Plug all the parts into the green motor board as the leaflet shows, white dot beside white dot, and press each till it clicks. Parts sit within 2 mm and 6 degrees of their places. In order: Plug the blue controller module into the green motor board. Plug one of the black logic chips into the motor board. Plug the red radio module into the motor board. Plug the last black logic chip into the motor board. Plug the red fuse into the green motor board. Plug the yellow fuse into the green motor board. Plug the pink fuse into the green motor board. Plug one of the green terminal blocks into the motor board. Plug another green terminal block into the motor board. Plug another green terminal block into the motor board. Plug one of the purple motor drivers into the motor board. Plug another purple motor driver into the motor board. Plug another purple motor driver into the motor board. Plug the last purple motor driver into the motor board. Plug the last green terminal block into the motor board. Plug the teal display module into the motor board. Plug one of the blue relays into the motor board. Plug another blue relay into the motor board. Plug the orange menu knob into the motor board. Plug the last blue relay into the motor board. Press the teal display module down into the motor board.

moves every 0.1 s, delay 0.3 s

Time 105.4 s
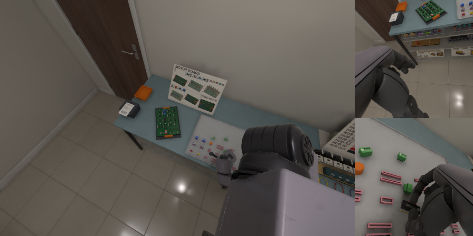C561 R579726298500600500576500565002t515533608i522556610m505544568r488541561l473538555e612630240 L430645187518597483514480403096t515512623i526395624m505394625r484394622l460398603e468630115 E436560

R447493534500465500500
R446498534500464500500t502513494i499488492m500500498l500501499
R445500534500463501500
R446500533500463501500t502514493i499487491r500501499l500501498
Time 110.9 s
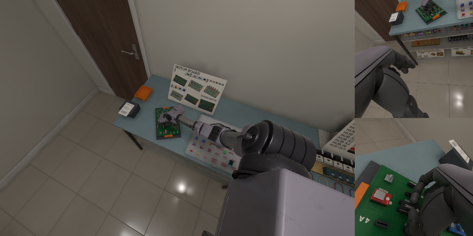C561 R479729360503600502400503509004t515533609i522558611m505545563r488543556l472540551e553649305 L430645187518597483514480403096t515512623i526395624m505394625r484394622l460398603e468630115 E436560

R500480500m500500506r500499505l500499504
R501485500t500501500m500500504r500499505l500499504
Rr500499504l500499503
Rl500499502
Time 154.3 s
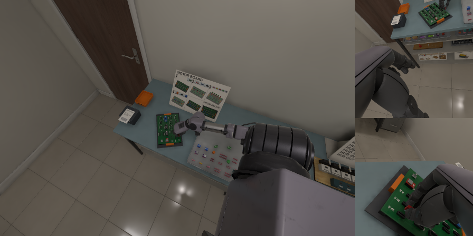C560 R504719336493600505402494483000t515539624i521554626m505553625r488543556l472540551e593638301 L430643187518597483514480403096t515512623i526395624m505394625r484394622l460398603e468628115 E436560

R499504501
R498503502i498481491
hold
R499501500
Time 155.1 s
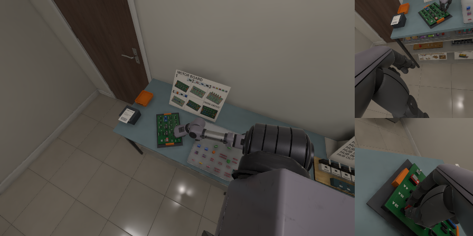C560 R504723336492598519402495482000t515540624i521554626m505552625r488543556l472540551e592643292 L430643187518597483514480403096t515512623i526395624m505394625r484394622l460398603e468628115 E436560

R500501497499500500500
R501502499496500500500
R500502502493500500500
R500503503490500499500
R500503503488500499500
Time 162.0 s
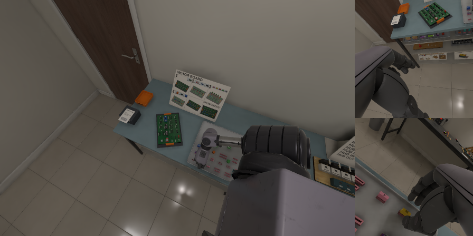C560 R542724290497600495465494407027t515526624i522567626m505568625r489540566l473538559e608633287 L430643187518597483514480403096t515512623i526395624m505394625r484394622l460398603e468628115 E436560

R500505500500500500500t500499500i500499500m500499500r500500501l500500501
Rt500502500i500499500m500498500r500500499l500500501
Rt500504499i500498499m500497499r500501498l500500498
Rt500498501i500502501m500501501r500500501l500500501
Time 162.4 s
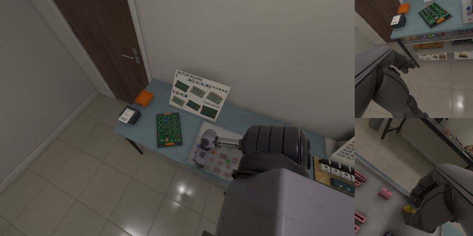C560 R542728290498600494464494407014t515533623i522561625m505562624r489540566l473538559e606635285 L430643187518597483514480403096t515512623i526395624m505394625r484394622l460398603e468628115 E436560

Rt500497501i500503501m500502501r500500501l500500501
Rt500496501i500502501m500501501
Rt500503501i500496500m500496500
Ri499494500m500495500
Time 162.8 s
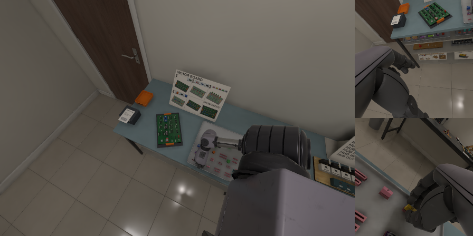C560 R542729290498600495464494407009t515536623i522560624m505560624r489541564l473538558e606636285 L430643187518597483514480403096t515512623i526395624m505394625r484394622l460398603e468628115 E436560

Rt500504500m500495500
Rt500506500i499494500m500495500
Ri499494500m500495500
Rt500503500m500495500
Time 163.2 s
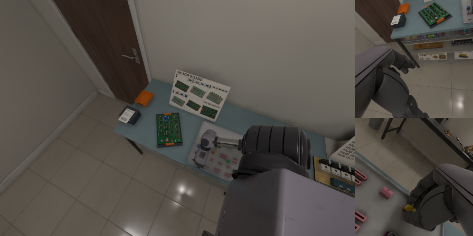C560 R542729290498600495464494407009t515534625i521559626m505558625r489540566l473538560e606636285 L430643187518597483514480403096t515512623i526395624m505394625r484394622l460398603e468628115 E436560

Rt500504498i500497498m500499499l500500499
Rt501509497i500496498m500498498r500500498l500500498
Rt501513495i500495497m500497497r500500497l500500497
Rt501511496
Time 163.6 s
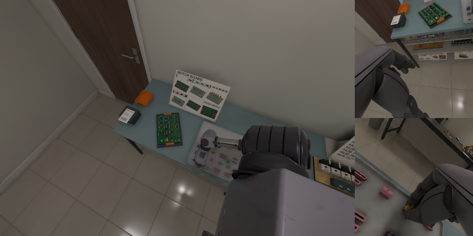C560 R542729290498600494464494407003t515537625i521555627m505554626r489540566l473538560e606636285 L430643187518597483514480403096t515512623i526395624m505394625r484394622l460398603e468628115 E436560

R500497500i499493498m500495498r500500497l500500498
R500492500r500500497l500500498
R500481500l500500498
R499471502500501500500r500500497l500500498
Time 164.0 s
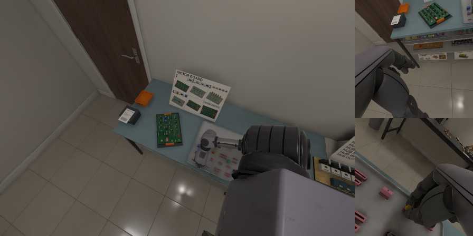C560 R542729290498600494464494407001t515539624i521555626m505554625r489540564l473538558e606636285 L430643187518597483514480403096t515512623i526395624m505394625r484394622l460398603e468628115 E436560

R494470507500504500500
R486475515500509500500m500496498r500501497l500501498
R474485527499518500500
R464493538499525500500
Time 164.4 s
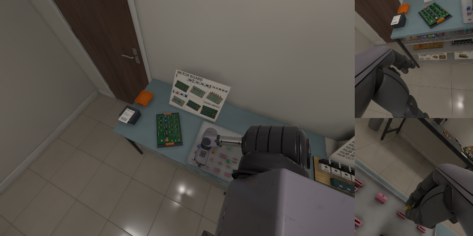C560 R542721291498600495463494407001t515538624i521554626m505554625r489540560l473538555e610631289 L430643187518597483514480403096t515512623i526395624m505394625r484394622l460398603e468628115 E436560

R457498544500529500500r500501499l500501498
R455500546500530501500
R456501546501531501500
R455501548501531500500
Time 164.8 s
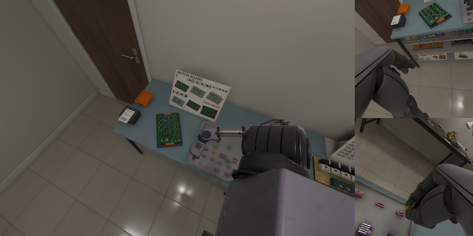C560 R532714301497600495442494419001t515538624i521554626m505554625r488541557l473539553e609626301 L430643187518597483514480403096t515512623i526395624m505394625r484394622l460398603e467628115 E436560

R456502545501530500500
R457504544501529501500
R468509533501523501500
R479513521501515500500
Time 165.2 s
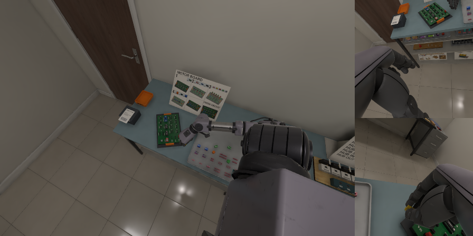C560 R513714321495600497413494451001t515538624i521554626m505554625r488542557l472539551e600632305 L430643187518597483514480403096t515512623i526395624m505394625r484394622l460398603e468628115 E436560

R490510510501507500500
hold
R500501500
hold
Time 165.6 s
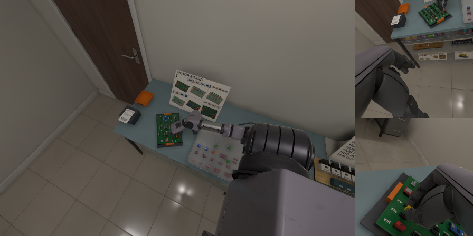C560 R500716334494600498402494480001t515538624i521554626m505554625r488542557l472539551e588641302 L430643187517597483514480403096t515512623i526395624m505394625r484394622l460398603e468628115 E436560

R500502499502501500500t502514496i499492497m500495498r500501500l500501500
R501505498507502501500t504524490i499487494m500490495r500500501
R502509496512502503500t505533483i499482491m500485491
R502510494512502503500t505533483i498481491r500500499
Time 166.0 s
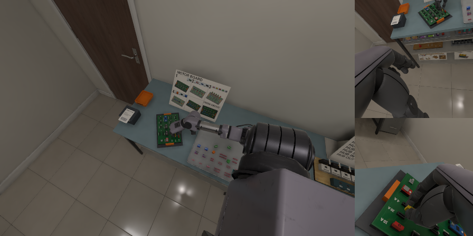C560 R498718336494600499402494484001t515538624i521554626m505554625r488542557l472539551e587642301 L430643187518597483514480403096t515512623i526395624m505394625r484394622l460398603e468628115 E436560

R502508496511502502500m500485491
R500506499
R499504500
R498503502
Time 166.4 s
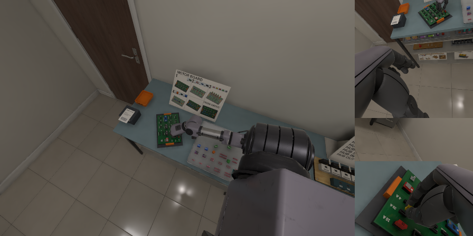C560 R498721335491599512401493486000t515540624i521554625m505553625r488542557l472540551e588644293 L430643187518597483514480403096t515512623i526395624m505394625r484394622l460398603e468628115 E436560

R498502501
R499502500
hold
hold
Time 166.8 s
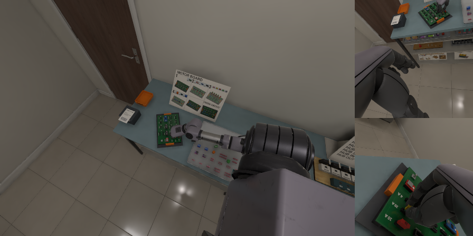C560 R498723335490598518401493486000t515540624i521554626m505553625r488543556l472540551e588646290 L430643187518597483514480403096t515512623i526395624m505394625r484394622l460398603e468628115 E436560

hold
R500500499
R501501497
R501502498496500500500
R500502501492500500500
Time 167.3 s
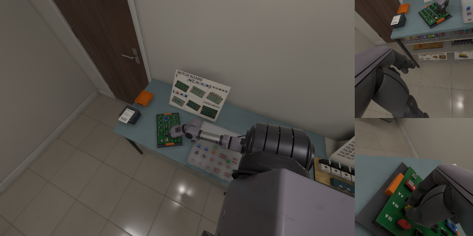C560 R498723335490598518401493486000t515540624i521554626m505553625r488543556l472540551e587646290 L430643187518597483514480403096t515512623i526395624m505394625r484394622l460398603e468628115 E436560

R500502504490500499500
R500504504489500498500
R500505504489500498500
R501506503490500499500
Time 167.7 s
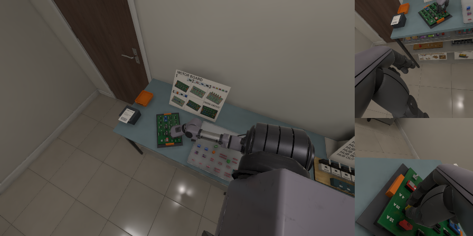C560 R498724335490599513401492487000t515540624i521554626m505553624r488543556l472540551e587645292 L430643187518597483514480403096t515512623i526395624m505394625r484394622l460398603e468628115 E436560

R501505502
hold
R501504500499500500500
hold
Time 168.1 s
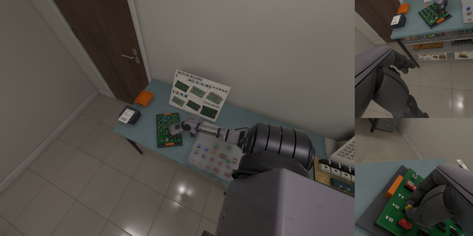C560 R498724336492600498401492488000t515540624i521554626m505553624r488543556l472540551e584644299 L430643187518597483514480403096t515512623i526395624m505394625r484394622l460398603e468628115 E436560

hold
R501506500i498480490m500485492l500500499
R501507500
R501508499501500499500
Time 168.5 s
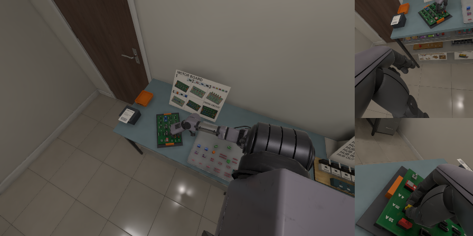C560 R498724336492600495401491488000t515540624i521554626m505553624r488543556l472540551e584644300 L430643187518597483514480403096t515512623i526395624m505394625r484394622l460398603e468628115 E436560

R501509499502500499500
R501508499
hold
R501504499
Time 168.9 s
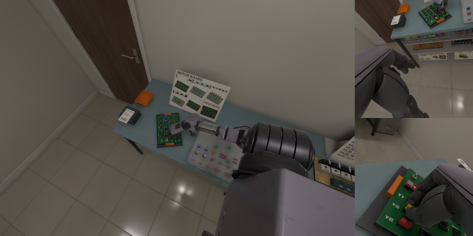C560 R498725336492600496401491488000t515540624i521553625m505553625r488543556l472540551e583644299 L430643187518597483514480403096t515512623i526395624m505394625r484394622l460398603e468628115 E436560

R501501499
R501499499
R500498500
R500498500
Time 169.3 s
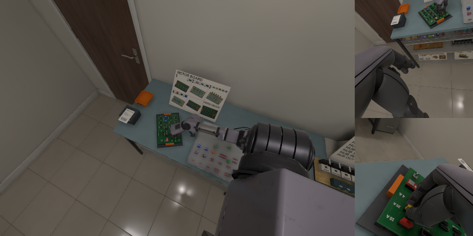C560 R498725336492600497401492488000t515540624i521554625m505553625r488543556l472540550e584644299 L430643187518597483514480403096t515512623i526395624m505394625r484394622l460398603e468628115 E436560

hold
hold
R500500500t503517494i499490496m500492496
R500501500t500501500i500499500m500499500
R501500500t500499500i500501500m500501500
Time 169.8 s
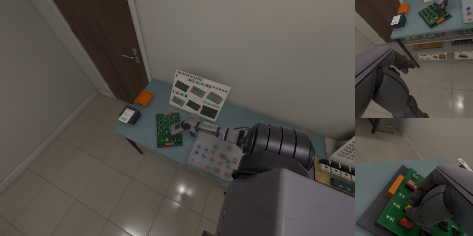C560 R498725336493600497401492488000t515540624i521554625m505553625r488543556l472540550e584644299 L430643187518597483514480403096t515512623i526395624m505394625r484394622l460398603e467628115 E436560

R501498499
R501494500t500500499i500501499m500501499
R500490500t500500499m500501499
R500486500t500496499i500505499m500504499
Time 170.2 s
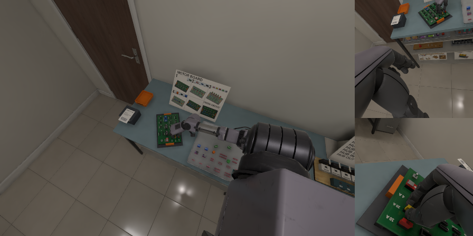C560 R498725336492600497401492488002t515538624i521555626m505554626r488543556l472540550e584644299 L430643187518597483514480403096t515512623i526395624m505394625r484394622l460398603e468628115 E436560

R500485500t500496500m500505500r500498505l500499504
R500490500r500499505l501498506
Rm500502501r500500506l501498506
Rr500499506l500499505
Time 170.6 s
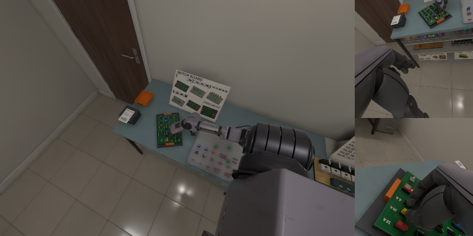C560 R498721336492600497401492488005t515537623i521557625m505556624r488543556l472540550e586643300 L430643187518597483514480403096t515512623i526395624m505394625r484394622l460398603e468628115 E436560

Rt500500501
R501499499t500497501i500503501m500503500r500499503l500500502
R507493494500496500500t500493501i501506501m500506500
R515488487500492500500t501493500i501507500m500507500r500500501
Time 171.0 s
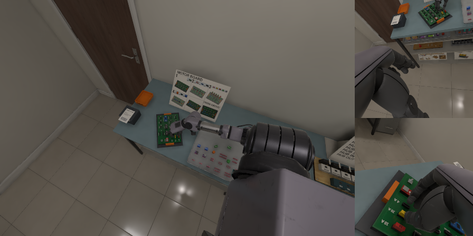C560 R498718336493600497401492488013t515533624i522561625m505561625r489541563l473538557e588642301 L430643187518597483514480403096t515512623i526395624m505394625r484394622l460398603e468628115 E436560

R529491475501485500500
R539497464500478500500
R545500459500475500500t500499500
R547500458500473500500
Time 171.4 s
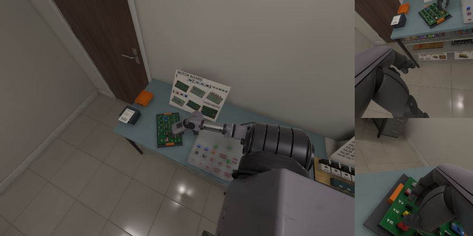C560 R501716333493600497402492482023t515528625i522566626m505566625r489540566l473538559e592639302 L430643187518597483514480403096t515512623i526395624m505394625r484394622l460398603e468628115 E436560

R548501457500473500500
R547501457500473500500
R548500456500473499500
R547500457500473499500
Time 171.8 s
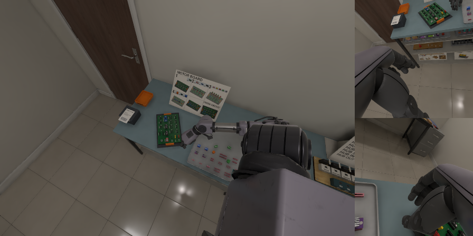C560 R521715315494600496416493446028t515526625i522568625m505568625r489540566l473538559e605628304 L430643187518597483514480403096t515512623i526395624m505394625r484394622l460398603e467628115 E436560

R546503457500473500500
R544506459500475500500
R534511469499481499500
R522515480499487499500
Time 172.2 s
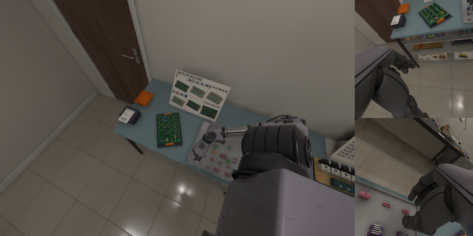C560 R539715299496600496439494421028t515525625i522569625m505568625r489540566l473538559e614620302 L430643187518597483514480403096t515512623i526395624m505394625r484394622l460398603e467628115 E436560

R510519490
R503519497
R500513500
hold
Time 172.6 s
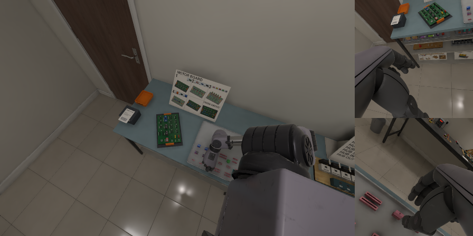C560 R554720285497600494465494407028t515525625i522569625m505568625r489540566l473538559e619621291 L430643187518597483514480403096t515512623i526395624m505394625r484394622l460398603e467628115 E436560

hold
hold
R500503500t500503500m500498500
R501506501501501500500t500506500i500496500m500495500
R501509501t500505500m500495500
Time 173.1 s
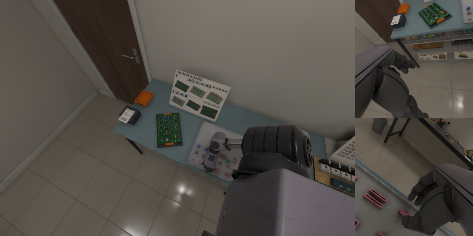C560 R554724285498600494465494407028t515525625i522569625m505568625r489540566l473538559e616626286 L430643187518597483514480403096t515512623i526395624m505394625r484394622l460398603e468628115 E436560

R500510500
R499508499t500502499i500501500
R499505500t500506499i500498500m500497499r500500499
Rt499500500m500499500r500499500
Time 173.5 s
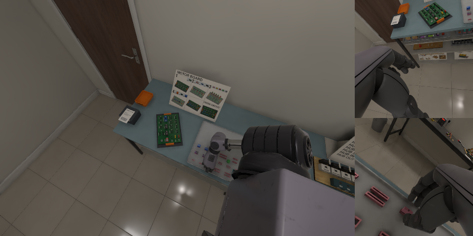C560 R554726285498600495464494407020t515530625i522566625m505564625r489540566l473538559e616627285 L430643187518597483514480403096t515512623i526395624m505394625r484394622l460398603e468628115 E436560

Rt500501500i500499500m500499500r500500499
Rt500497500i500499500m500501500r500500501
Rt500498500m500501500
Rt500501500m500498500
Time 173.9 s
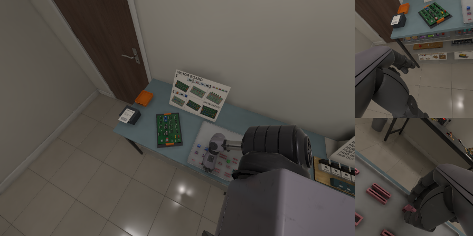C560 R554729285498600495464494407015t515534624i522565625m505562625r489540566l473538559e614629283 L430643187518597483514480403096t515512623i526395624m505394625r484394622l460398603e468628115 E436560

Rt500504500i500496500m500495500
hold
Rt500504500i500496500m500495500
Rt500503500i500496500m500495500
Rt500503500i500496500m500495500
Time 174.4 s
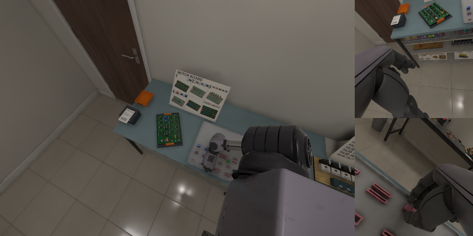C560 R554729285498600495464494407013t515533624i522562625m505560625r489540566l473538559e614629283 L430643187518597483514480403096t515512623i526395624m505394625r484394622l460398603e468628115 E436560

Rt500503500i500496500m500495500
Rt500499500i500495500m500500499
Ri500497500m500501499
Rt500505498i500499499m500497498r500500499
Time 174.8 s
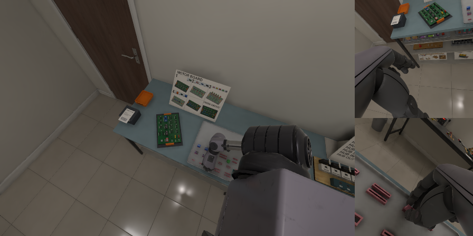C560 R554729285498600495464494407004t515537624i521557625m505554626r489540566l473538559e614629283 L430643187518597483514480403096t515512623i526395624m505394625r484394622l460398603e468628115 E436560

Rt501511497i500498499m500494498r500500497l500500498
Rt501512496i500498498
Rt501510497i500496498r500500497l500500497
R501497500m500494497r500500497
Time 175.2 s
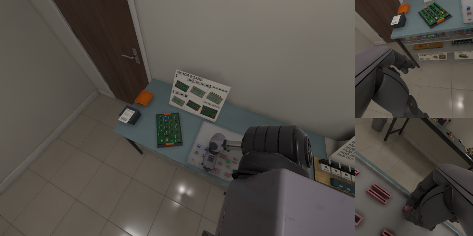C560 R554729285498600495464494407003t515536624i521555625m505554625r489540566l473538559e614629283 L430643187518597483514480403096t515512623i526395624m505394625r484394622l460398603e468628115 E436560

R501491500r500500497l500500498
R501481500r500500497l500500498
R499472502500501500500
R492471506499504500500m500495498r500501497l500501498
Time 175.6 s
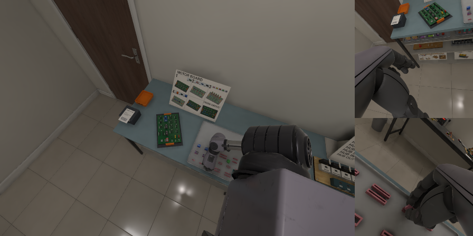C560 R554728285498600495464494407001t515538624i521556625m505553625r489540563l473538556e614628284 L430643187518597483514480403096t515512623i526395624m505394625r484394622l460398603e468628115 E436560

R483475513499508500500
R469484524500514500500
R457490535500521500500r500501498l500501498
R450496540500524501500
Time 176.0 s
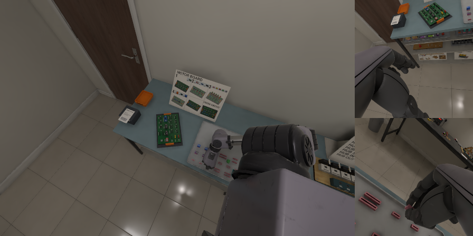C560 R553718286498600495462494408001t515538624i521555625m505553625r489540559l473538554e619620291 L430643187518597483514480403096t515512623i526395624m505394625r484394622l460398603e467628115 E436560

R448499542500525501500
R448500542500525500500r500501499l500501499
R448500542500525500500
R447500543501525501500
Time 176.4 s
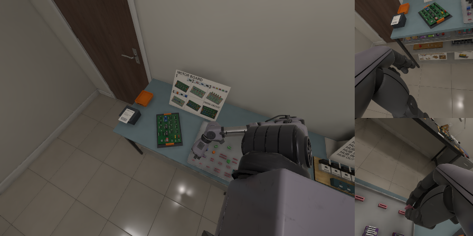C560 R534713301496600495435494424001t515538624i521555625m505553625r488542556l472540552e614620302 L430643187518597483514480403096t515512623i526395624m505394625r484394622l460398603e468628115 E436560

R448501542501525501500
R449504541501525500500
R452507538501523500500
R462511530501518500500
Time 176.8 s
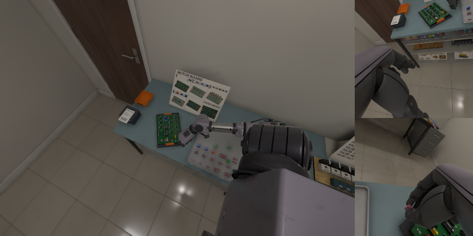C560 R511713319495600497412494453001t515538624i521555625m505553625r488543556l472540551e602631304 L430643187517597483514480403096t515512623i526395624m505394625r484394622l460398603e468628115 E436560

R475514520501512500500
R488511509501506500500
hold
Rm500494497
